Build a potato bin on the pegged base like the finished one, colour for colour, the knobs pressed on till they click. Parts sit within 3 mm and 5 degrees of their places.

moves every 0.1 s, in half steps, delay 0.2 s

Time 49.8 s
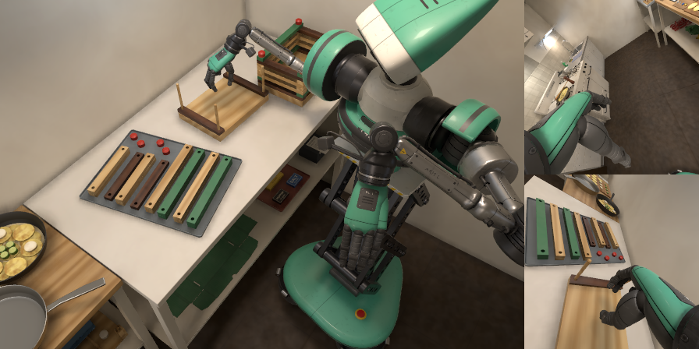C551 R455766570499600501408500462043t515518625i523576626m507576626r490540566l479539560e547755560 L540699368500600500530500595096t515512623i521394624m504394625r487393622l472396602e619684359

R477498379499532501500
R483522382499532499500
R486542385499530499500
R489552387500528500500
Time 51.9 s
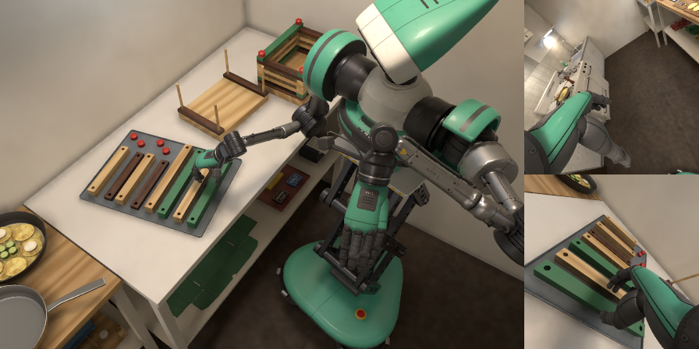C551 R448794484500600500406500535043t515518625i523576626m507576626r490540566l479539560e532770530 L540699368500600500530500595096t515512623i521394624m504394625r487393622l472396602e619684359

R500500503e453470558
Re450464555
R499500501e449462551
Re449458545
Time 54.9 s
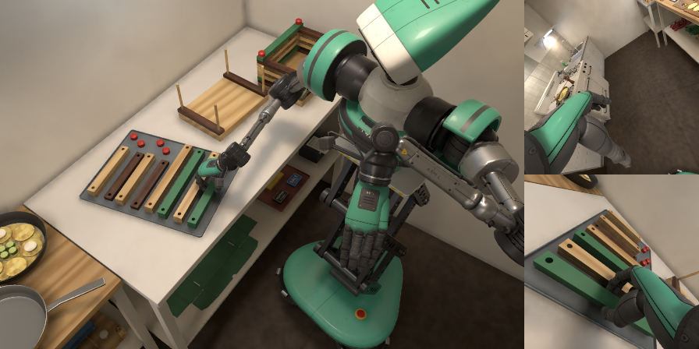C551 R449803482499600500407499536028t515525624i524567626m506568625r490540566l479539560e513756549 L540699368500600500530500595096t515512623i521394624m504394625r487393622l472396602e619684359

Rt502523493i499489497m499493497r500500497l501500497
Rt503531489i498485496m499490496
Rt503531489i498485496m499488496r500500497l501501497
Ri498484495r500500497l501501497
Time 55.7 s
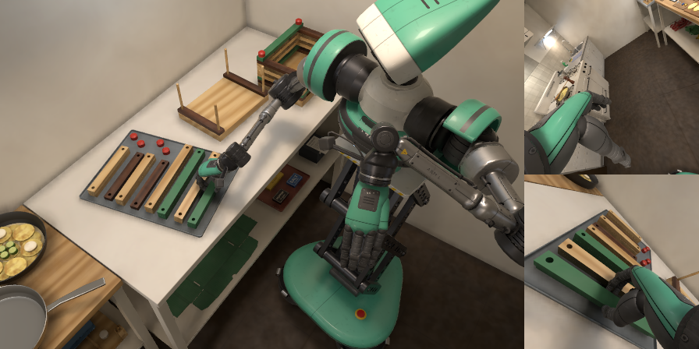C551 R449803482499600500407499536025t515527624i524567625m506567624r490540561l479539555e513756549 L540699368500600500530500595096t515512623i521394624m504394625r487393622l472396602e619684359

R499498501t500498500i500502500m500502500
R500482503t500498500i500502500m500503500
R499464501t500495500i500506500m500505500r500500501l500500501
R496456502m500504501r500500502l500500502
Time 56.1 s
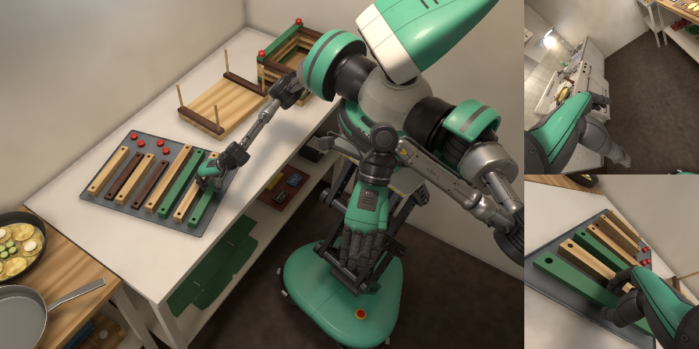C551 R449802482500600499407500536030t515524624i524569625m506570624r490540563l479539557e513756549 L540699368500600500530500595096t515512623i521394624m504394625r487393622l472396602e619684359

R493458502
R496474502m500501501r500500502
Rl500500501
hold
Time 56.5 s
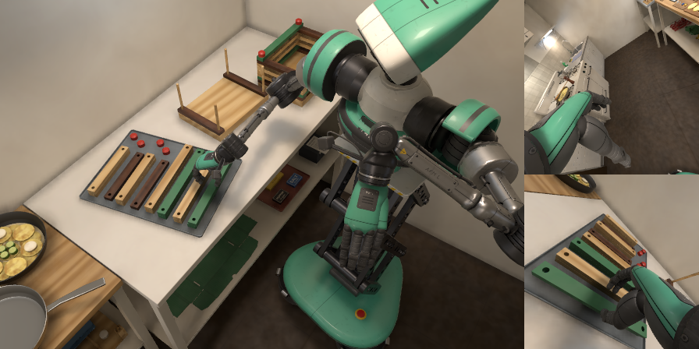C551 R448794483500600499407500536039t514520624i524574625m506574625r490540565l479539559e511755549 L540699368500600500530500595096t515512623i521394624m504394625r487393622l472396602e619684359

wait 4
R504506498
R508514497500498500500
R508522497
R507530498
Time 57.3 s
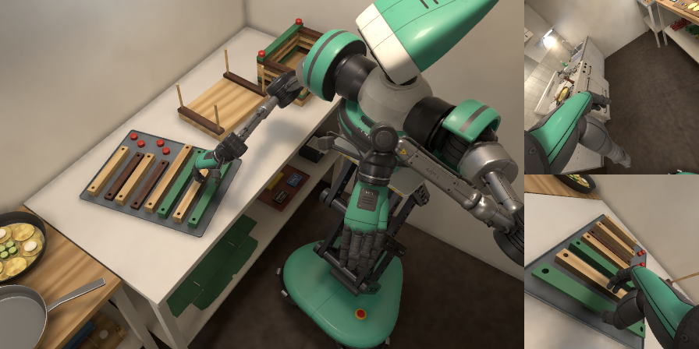C551 R448795482500600499407501536039t515520624i524574625m506574625r490540566l478539559e512755549 L540699368500600500530500595096t515512623i521394624m504394625r487393622l472396602e619684359

R506538500e506502503
R503538500
R500524500
hold
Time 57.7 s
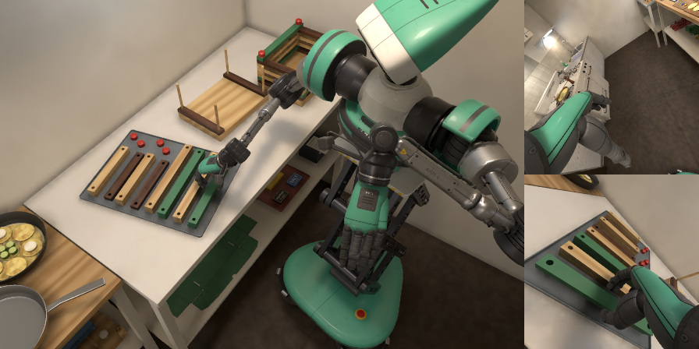C551 R450802482500600499406501535039t515520624i524574625m506574625r490540566l478539559e513756549 L540699368500600500530500595096t515512623i521394624m504394625r487393622l472396602e619684359

Rm500501500
Rm500502500
Rt500503500i500497500m500498500
R499506501t500505500i500495500m500496501
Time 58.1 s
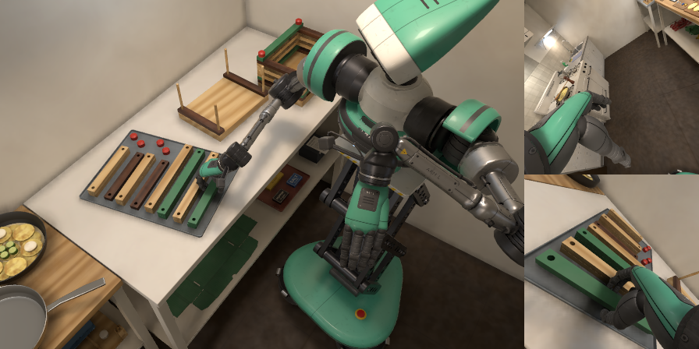C551 R450804482500600499406500535039t515520624i524574625m506573625r490540566l478539559e513756549 L540699368500600500530500595096t515512623i521394624m504394625r487393622l472396602e619684359

R500508500i500495500
Rt500504500i500495500m500495500
Rt500504500i500495500m500495500
Rt501507499i500496499m500496499
R500504500t502519494i499491497m500492497r500501498l501501498
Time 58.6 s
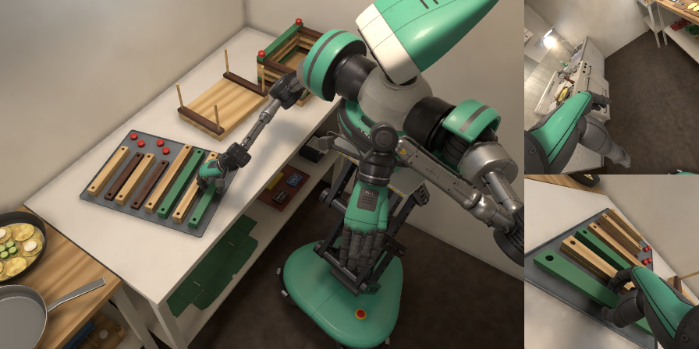C551 R450804482500600499406500535030t515525624i524569626m506569625r490540566l478539559e513756549 L540699368500600500530500595096t515512623i521394624m504394625r487393622l472396602e619684359

Rt503530489i498486496m499487495r500500497
Rt503527490i498487496l501501497
Rt503527491i498486496r500500497
Rt503525491r500500497l500500498
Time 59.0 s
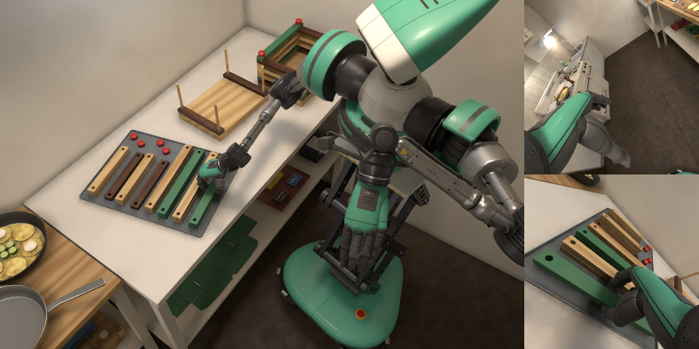C551 R450805482500600499406500535024t515528624i524567625m506567624r490540564l479540557e513756549 L540699368500600500530500595096t515512623i521394624m504394625r487393622l472396602e619684359

Rt502524492i499487496m500488496r500500497l500500498
Rt502521493i499488497m500490497r500500497l500500498
R501498501t502518495i499490498m500491498l500501498
R501482501t501517495i499491498m500492498r500501497l500501498
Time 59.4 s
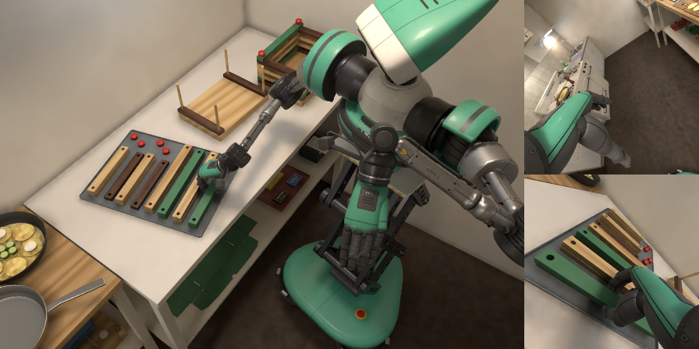C551 R450805482500600499406500535024t515528624i524567625m506567624r490540560l479540555e513756549 L540699368500600500530500595096t515512623i521394624m504394625r487393622l472396602e619684359

R500458500t501515496l500501498
R499426499t501513497i499493498m500493498l500501498
R500400500t501512497m500494498r499501499
R500382500t501511497i499494498e466482496
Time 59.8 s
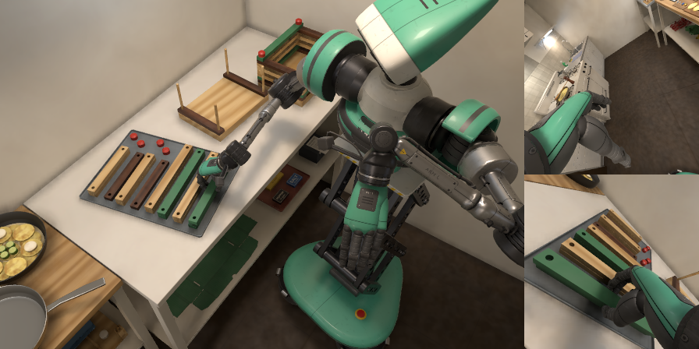C551 R450799482500600499406501535025t515527624i524567626m506567625r490541557l478541552e512755550 L540699368500600500530500595096t515512623i521394624m504394625r487393622l472396602e619684359

R499376501m500495498r499501499e459478492
R492382517t501512497r500501499e463478496
R485398540501502499500t501516496i499493498m500493497
R476436575501504499500t502519495i499491498m500492497r500501499
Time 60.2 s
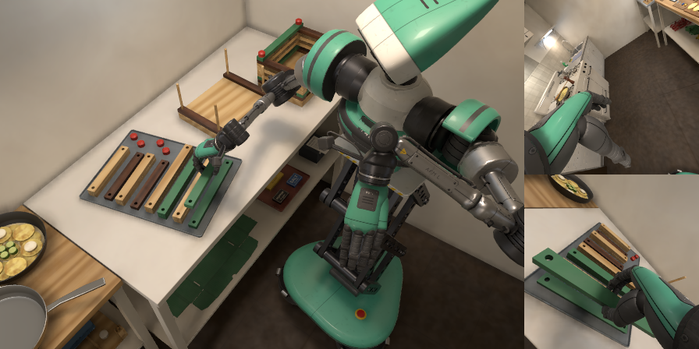C551 R449774482500600499406500535026t515526624i523567625m506567625r490542557l478542551e505751549 L540699368500600500530500595096t515512623i521394624m504394625r487393622l472396602e619684359

R467470605500506500500t502520494m500491497
R464490621500508500500i499490498
R464496624500508500500t502519494
R465498622501508501500t502517495i499491498m499492497
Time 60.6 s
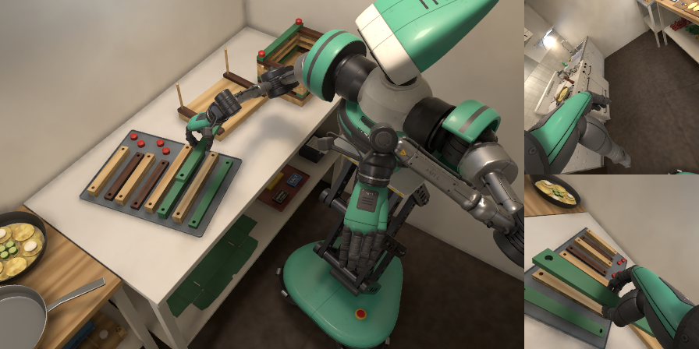C551 R444762497500600499407501537025t515527624i524567625m507567625r490543556l478542551e507749555 L540699368500600500530500595096t515512623i521394624m504394625r487393622l472396602e619684359

R467498621501508501500
R469500621501508501500t501515496i499492498e541498521
R471502622501510501500t501514497i499493498m500493498e535496518
R474502625501510501500e528496514
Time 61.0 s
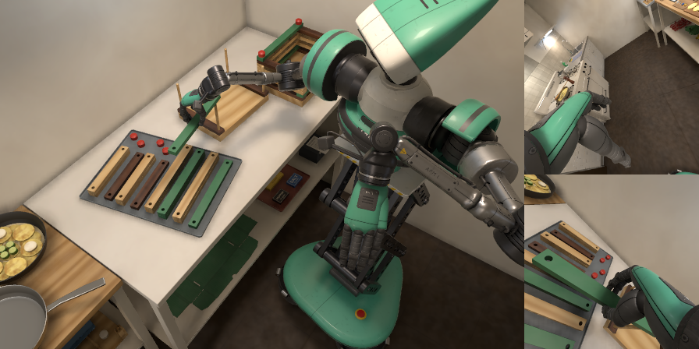C551 R436761527500600499410500543025t515527624i524567626m506567625r490543556l478542551e521749562 L540699368500600500530500595096t515512623i521394624m504394625r487393622l472396602e619684359

R478500626500508500500t501513497m500494498
R481500626501508501500
R485500624501510501500t501511497i499495498m499495498
R492502625501510501500t501510497
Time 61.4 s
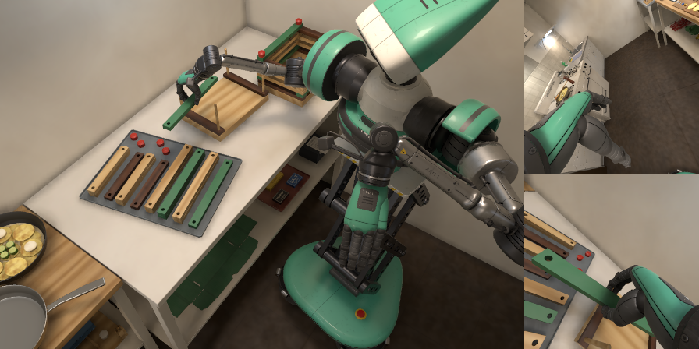C551 R430761554500600499413500549025t515527624i524567625m507567625r490543556l478542551e526749565 L540699368500600500530500595096t515512623i521394624m504394625r487393622l472396602e619684359

R495502625501510501500i500495499e506486514
R499500626503510500500t501513497i500494499m500494498
R504500624503510500500t502520494i499490498m500491497
R507502617500510500500t502522493m500490496
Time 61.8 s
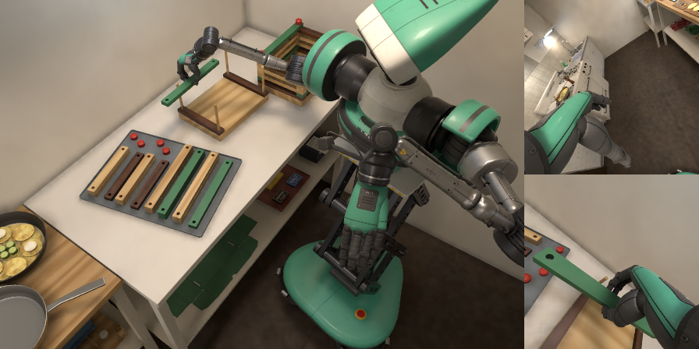C551 R428761581500600500416500555026t515526624i524567625m506567625r490543556l478542551e527746567 L540699368500600500530500595096t515512623i521394624m504394625r487393622l472396602e619684359

R507504606501510501500i498489497
R505506578501508501500t502520494
R504508549t502519495i499490497m500490497
R503506524t502518495m500491497
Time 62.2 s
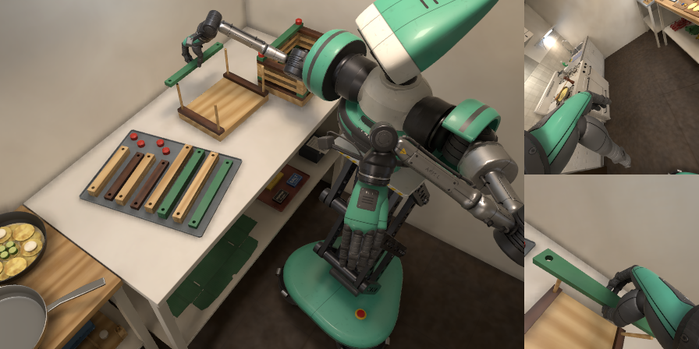C551 R430761603500600500420500560025t515527624i524567625m506567625r490543556l478542551e526744569 L540699369500600500530500595096t515512623i521394624m504394625r487393622l472396602e619684359

R500502508503502500500
Rt501517495i499492498m499492497
Rt501516496
Rt501515496i499493498m499493497
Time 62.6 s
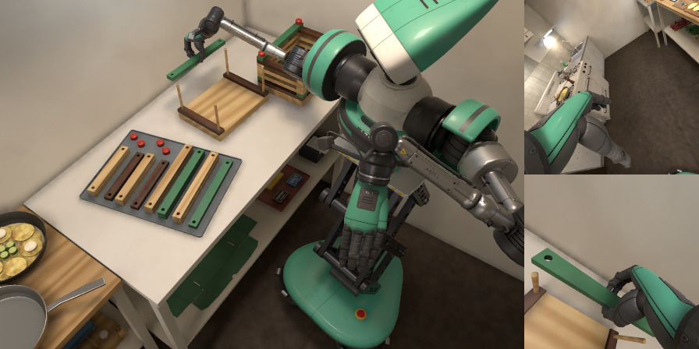C551 R430762610500600501422499562025t515527624i524566625m507567625r490543556l478542551e525743570 L540699368500600500530500595096t515512623i521394624m504394625r487393622l472396602e619684359

hold
Rm500493498l501498504
hold
hold
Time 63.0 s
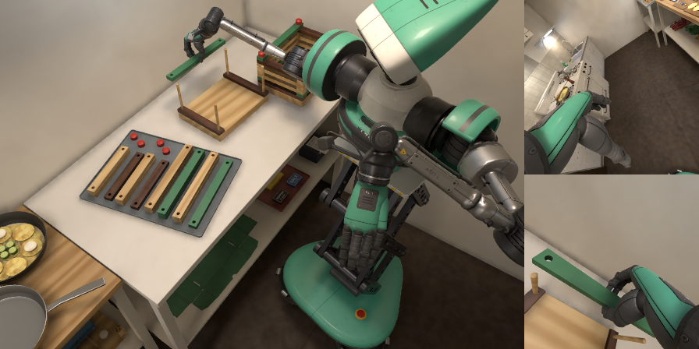C551 R430762610500600501422499562025t515527624i524567625m506567625r490543556l478542551e525743570 L540699368500600500530500595096t515512623i521394624m504394625r487393622l472396602e619684359

Rl502498503
hold
Rl502498502
hold
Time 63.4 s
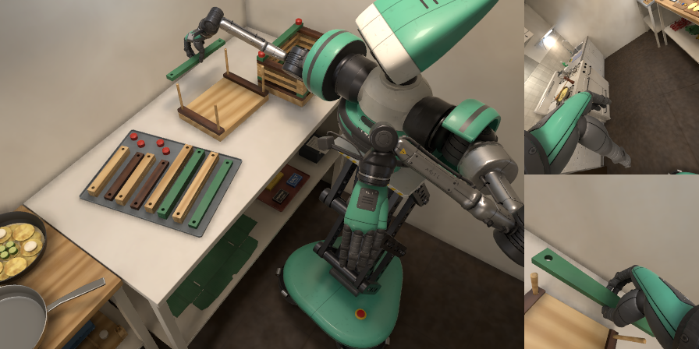C551 R430762610500600501422499562025t515527624i524567625m506567625r490543556l479539556e525743570 L540699368500600500530500595096t515512623i521394624m504394625r487393622l472396602e619684359

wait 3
R508498491
R518500484
R523502480501502499500
R522506482
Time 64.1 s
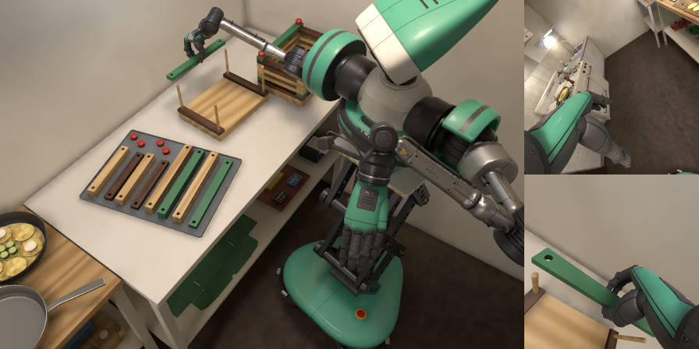C551 R431762609499600501422499562025t515527624i524567625m506567625r490543556l480537557e526743569 L540699368500600500530500595096t515512623i521394624m504394625r487393622l472396602e619684359

R512508487e517504499
R505512494501500499500
R500510497
R500508497
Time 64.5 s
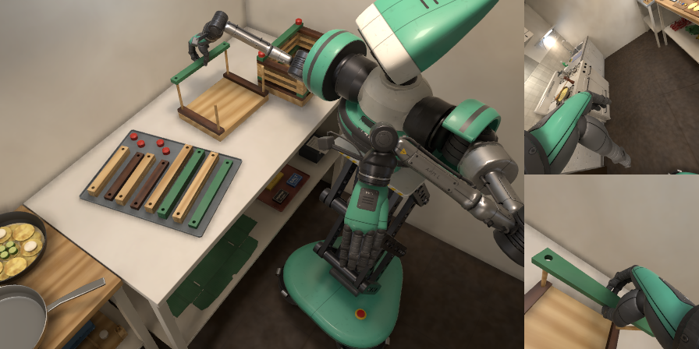C551 R435764606500600502422499563025t515527624i524567625m506567625r490543556l480537557e531745569 L540699368500600500530500595096t515512623i521394624m504394625r487393622l472396602e619684359

R499506499
R499504501
R501502501
R504502501
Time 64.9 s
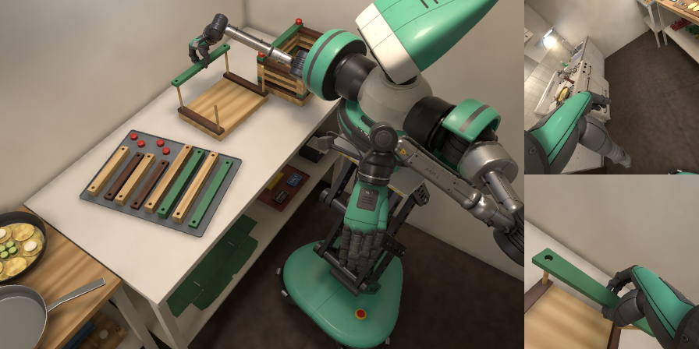C551 R435766605501600503422499563025t515527624i524567625m506567625r490543556l480537557e531746568 L540699368500600500530500595096t515512623i521394624m504394625r487393622l472396602e619684359

R503502500
R503502497
R500502497
R500502500
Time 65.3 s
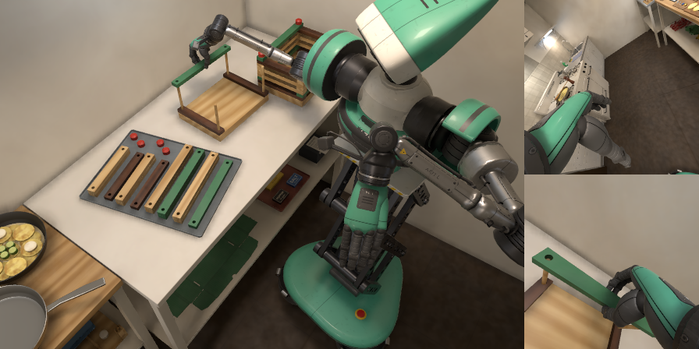C551 R435767605501600503422499563025t515527624i524567625m506567625r490543556l480537557e531746568 L540699368500600500530500595096t515512623i521394624m504394625r487393622l472396602e619684359

R500500500
hold
hold
hold
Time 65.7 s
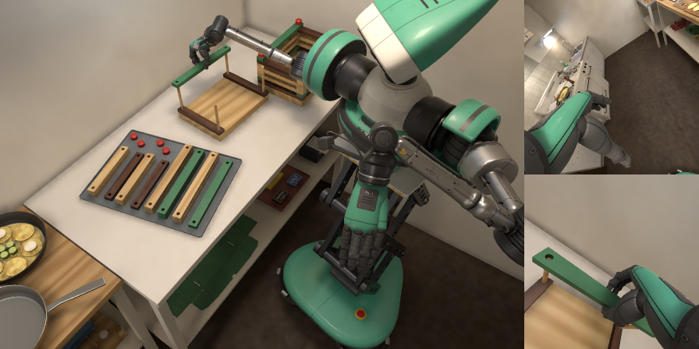C551 R435767605501600503422499563025t515527624i524567625m506567625r490543556l480537557e531746568 L540699368500600500530500595096t515512623i521394624m504394625r487393622l472396602e619684359

R500512500
R500530500
R500548500
R500562500
R501570499
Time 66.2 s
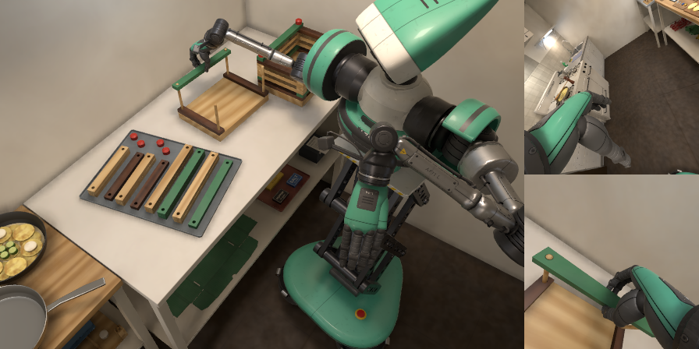C551 R435773605501600503422499563025t515527624i524567625m506567625r490543556l480537557e532748567 L540699368500600500530500595096t515512623i521394624m504394625r487393622l472396602e619684359

R501570499
R500568500
R500564500
R503550500
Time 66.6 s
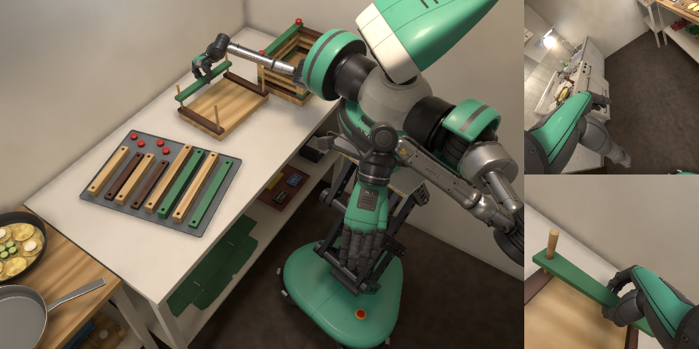C551 R435786606501600503422499563025t515527624i524567625m506567625r490543556l480537557e534751564 L540699368500600500530500595096t515512623i521394624m504394625r487393622l472396602e619684359

R501532499
R500514500
R500504500
hold
